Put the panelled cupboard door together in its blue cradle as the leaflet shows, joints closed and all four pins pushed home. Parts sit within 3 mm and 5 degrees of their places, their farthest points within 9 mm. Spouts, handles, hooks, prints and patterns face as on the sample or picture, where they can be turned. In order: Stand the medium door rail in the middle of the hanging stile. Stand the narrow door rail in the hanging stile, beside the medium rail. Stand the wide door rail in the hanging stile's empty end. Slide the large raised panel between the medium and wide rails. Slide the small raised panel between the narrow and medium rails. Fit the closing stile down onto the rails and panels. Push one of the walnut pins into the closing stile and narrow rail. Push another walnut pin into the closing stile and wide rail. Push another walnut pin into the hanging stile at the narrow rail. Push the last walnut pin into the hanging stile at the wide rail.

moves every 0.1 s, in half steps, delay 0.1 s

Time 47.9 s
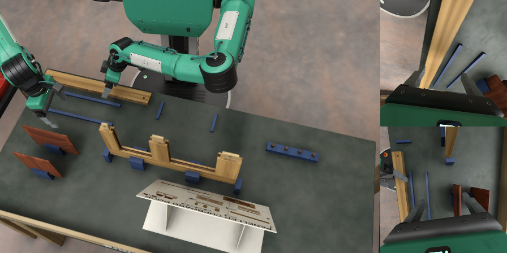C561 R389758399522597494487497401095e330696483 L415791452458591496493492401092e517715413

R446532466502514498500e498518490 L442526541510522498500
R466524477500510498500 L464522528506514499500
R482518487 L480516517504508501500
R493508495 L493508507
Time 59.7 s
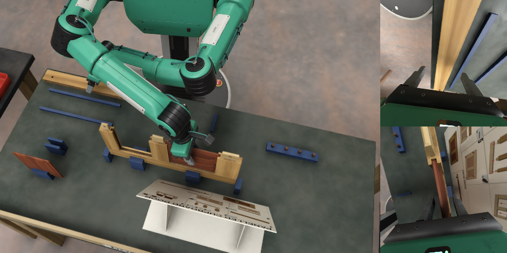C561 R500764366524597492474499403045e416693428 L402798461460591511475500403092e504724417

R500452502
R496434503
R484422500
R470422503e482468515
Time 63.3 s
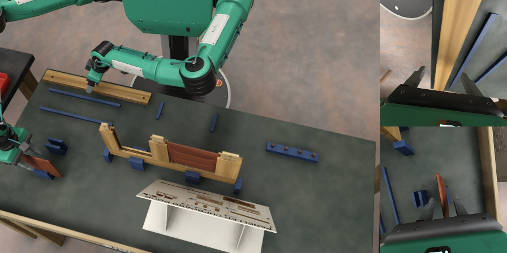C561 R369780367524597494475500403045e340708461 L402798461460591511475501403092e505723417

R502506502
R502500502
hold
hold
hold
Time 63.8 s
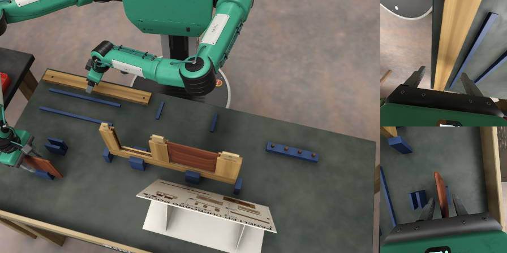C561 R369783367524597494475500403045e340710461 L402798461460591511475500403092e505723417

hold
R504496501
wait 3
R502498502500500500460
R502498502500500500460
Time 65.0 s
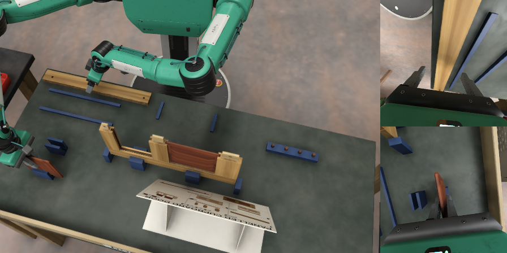C561 R369783367524597494475500403015e340710460 L402798461460591511475501403092e505723417

hold
R502488502
R502478502
R500460502
R501444504
R505432503e506472501
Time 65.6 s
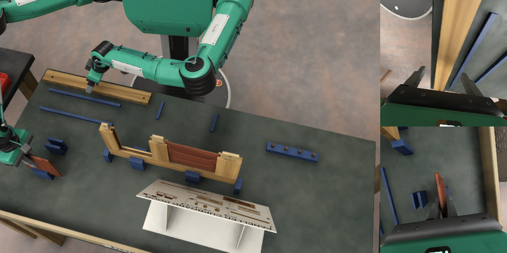C561 R369779367524597494475500403015e340708461 L402798461460591511475501403092e505723417

R509428503
R517424504
R527424506
R540426508
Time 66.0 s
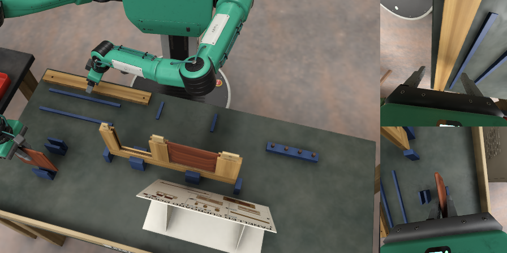C561 R370765367524597494475500403015e340702462 L402798461460591511475501403092e505723417

R554426508
R564426510e523462492
R571428513
R577428514
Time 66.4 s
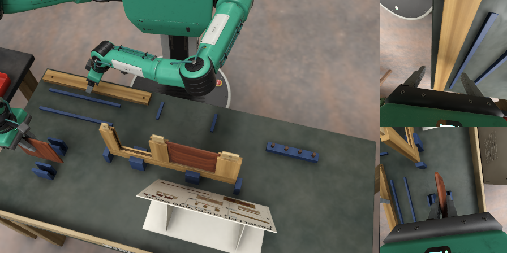C561 R379752368524597494475500403015e343695462 L402798461460591511475501403092e505724417

R583430514
R585434513
R587434515e536462484
R590438517e540460484
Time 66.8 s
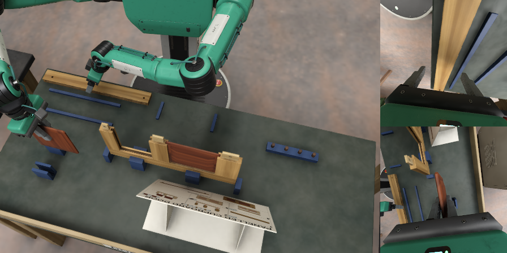C561 R397735371524597493475500403015e349687461 L402798461460591511475500403092e505724417

R592442516e544464481
R595448514e545468479
R597452515500500500500
R600458517
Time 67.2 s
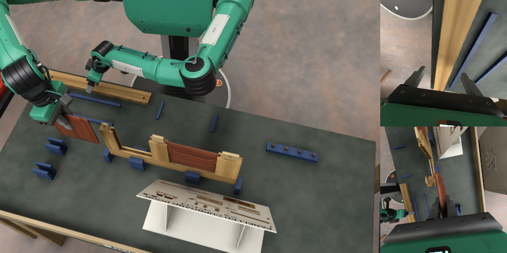C561 R416724374524597493475500403015e357679458 L402798461460591511475501403092e505724417

R600464517
R599470515
R595480516e556478479
R581492514e548482483
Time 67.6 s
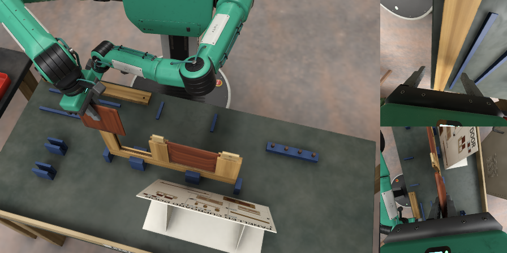C561 R437716376524597493475500403015e368673453 L402798461460591511475501403092e505723417

R567500512
R544504509
R525506506
hold
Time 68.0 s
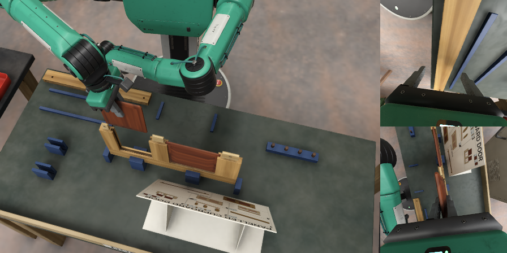C561 R451716378524597493475499403015e376670451 L402798461460591511475500403092e504723417

R504500501
R502498502
hold
L502500502498500500483
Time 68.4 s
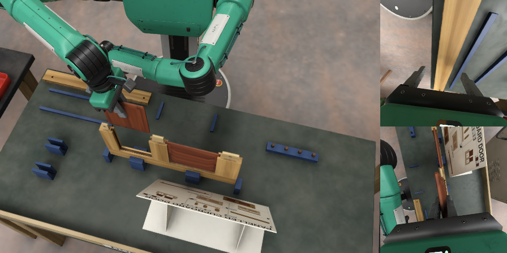C561 R452717378524597493475499403015e376670450 L402798461460591511475501403092e504723417

R502502502 L500504500
R502510502 L498512500
R500522502 L496522501
R500532502 L494532501
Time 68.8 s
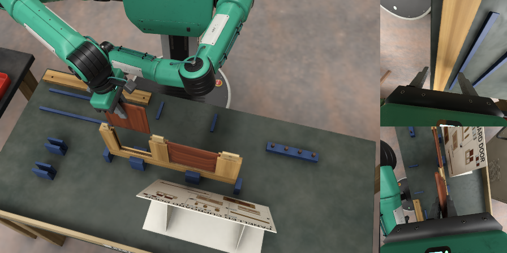C561 R453719378524597493475499403015e376671450 L401800461460591510475500403075e504724417

R503534504 L492534503
R503530504 L495528505
R503522504 L496520503
R502516502 L500512502
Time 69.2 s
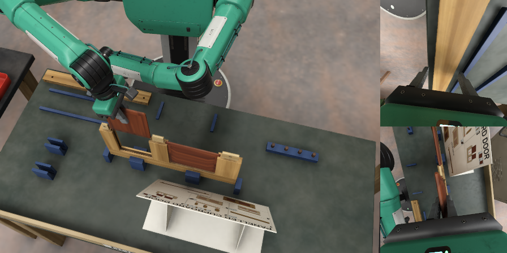C561 R452726378524597493475499403015e374673449 L400806461460591510475500403075e502729418

R502508502 L500504502e498496500
R502504502e504502497 Le498496500
hold
hold
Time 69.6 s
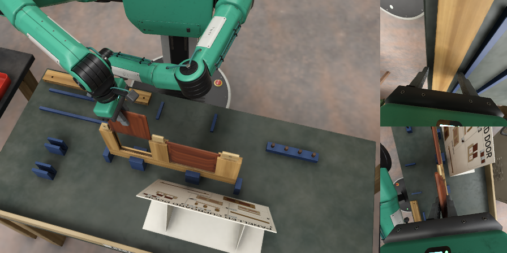C561 R452728378524597493475499403015e374675449 L399808461460591510475500403075e501729418

hold
hold
R503508504
R503520504 L502498502
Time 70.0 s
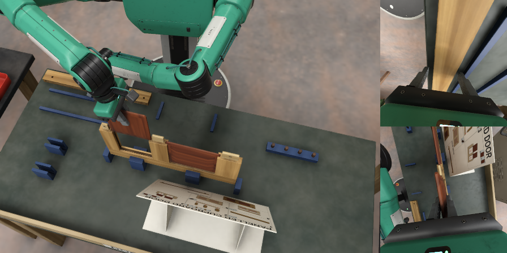C561 R452728378524597493475499403015e374674449 L399808461460591510475500403075e501729418

R502538502
R502552502
R502564502
R503568504e496526486
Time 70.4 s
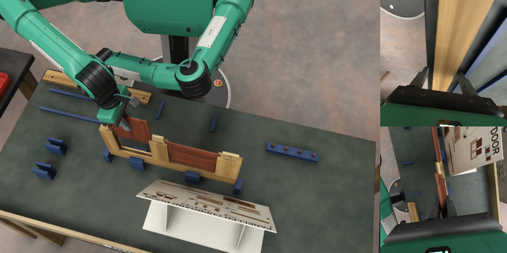C561 R452736378524597493475499403015e373677447 L399808461460591510475500403075e501729418

R503570504e498524486
R503568504e498528484
R502562502e500528484
R500556502e500528486
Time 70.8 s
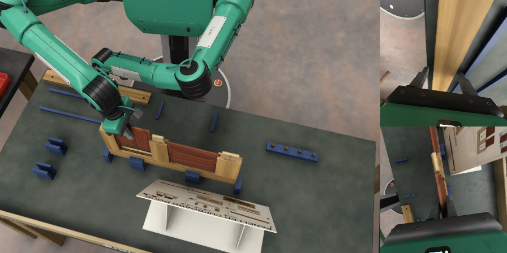C561 R453753378524597493475499403015e372682444 L399808461460591510475500403075e501729418

R502542502e500522488
R503530504e500518490
R503518504e503510493
R503510504
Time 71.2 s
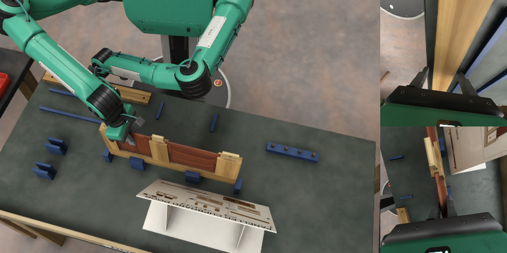C561 R453762378524597493475499403015e372686442 L399808461460591510475500403075e501729418

hold
hold
hold
R502500502500500500531 L502498502500498500460
L502498502500498500460
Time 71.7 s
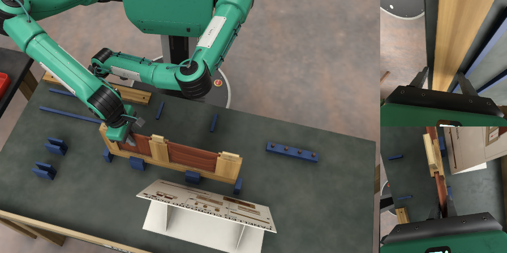C561 R453763378524597493475499403015e372687442 L399808461460591510475500403075e501729418

L502498502500500500460
L500498502500500500460
L500498502500500500490
L502498502500500500490
L502498502500500500490
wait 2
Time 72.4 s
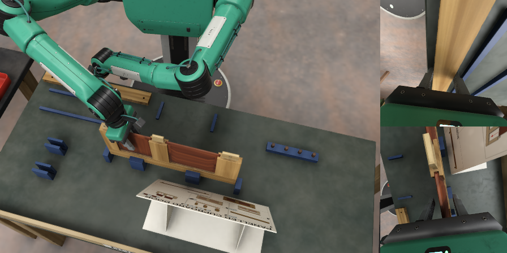C561 R453763378524597493475499403046e372687442 L399808461460591510476500403049e501729418

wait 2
R502486502500500500506 L502490502
R502472502 L504480499498502500500
R502448502 L506462497494504501500
R504428501500500502500 L511448494490508500500
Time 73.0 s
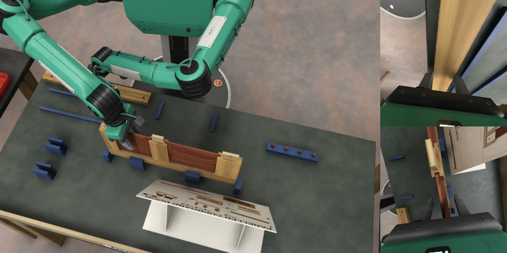C561 R453760378524597493475499403052e372686443 L400805461460591510475499403049e501728418

R510414500501500504500 L518434487484512498500
R520408499501500506500e533460505 L525428480478516499500e518434497
R534406495504500512500 L529428475474520500500e520426501
R545406493504500516500 L533430475471522498500
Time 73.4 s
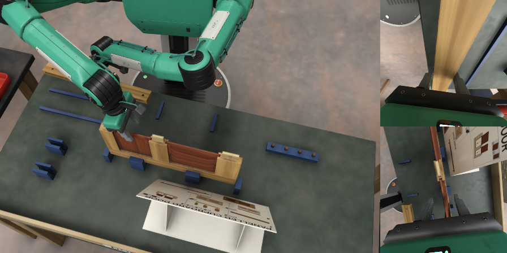C561 R454744378522597493475499403052e375679445 L403794458461592503467489406049e504717417

R555410492503500520500 L534434472471524494500
R559416489503500522500 L532436473471524494500
R557428489505500519500 L530438473469524495500
R551444490505500517500 L532440473469522493500
